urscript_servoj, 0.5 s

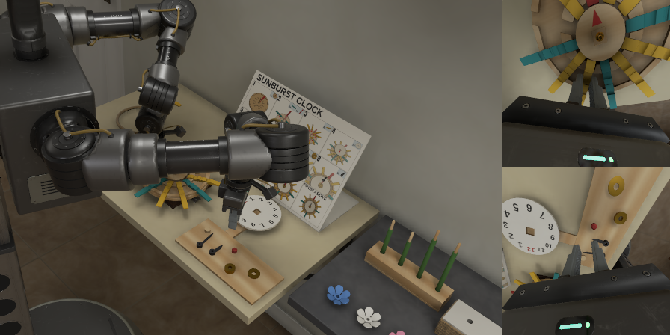R joints 99 27 -117 116 -66 -3 36, 451 -199 97, 0 0 -100, -64 -77 0, 21. L joints 93 0 -120 126 -70 -12 24, 332 96 53, 2 12 -99, -17 -98 -12, 13. Torso joints 755. Base. Camera -76 -1122 1138, 40 66 -63, 89 -44 10
servoj([1.7270, 0.4756, -2.0479, 2.0319, -1.1481, -0.0466, 0.6313]) # right
rq_move(206) # right
servoj([1.6158, -0.0056, -2.0892, 2.2073, -1.2284, -0.2140, 0.4223]) # left
rq_move(224) # left
set_torso([0.755])
set_base([0.000, 0.000, 0.0000])

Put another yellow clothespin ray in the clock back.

servoj([1.7272, 0.4770, -2.0480, 2.0328, -1.1479, -0.0468, 0.6308]) # right
servoj([1.5854, 0.1067, -2.0748, 2.2430, -1.1586, -0.2950, 0.3257]) # left
rq_move(238) # left
set_base([0.000, 0.000, -0.0001])
